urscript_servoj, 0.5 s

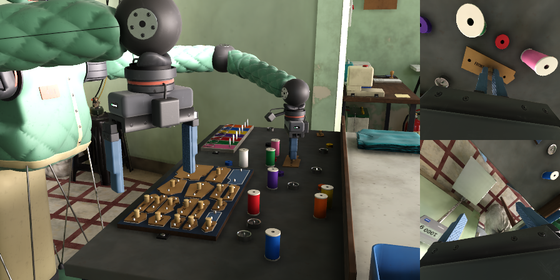R joints 110 60 -103 83 -81 95 -131, 842 -542 1041, 0 0 -100, 45 89 0, 110. L joints 91 48 -99 93 90 -82 67, 848 302 825, 0 0 -100, -38 92 0, 11. Torso joints 561. Camera 1152 -1034 1250, -40 88 -27, 91 41 -1
servoj([1.9123, 1.0492, -1.7902, 1.4459, -1.4158, 1.6629, -2.2864]) # right
rq_move(1) # right
servoj([1.5875, 0.8411, -1.7246, 1.6147, 1.5701, -1.4239, 1.1675]) # left
rq_move(229) # left
set_torso([0.561])

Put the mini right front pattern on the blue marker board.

servoj([1.6170, 0.8447, -1.7003, 1.6244, 1.5904, -1.4709, 1.1539]) # left
rq_move(254) # left
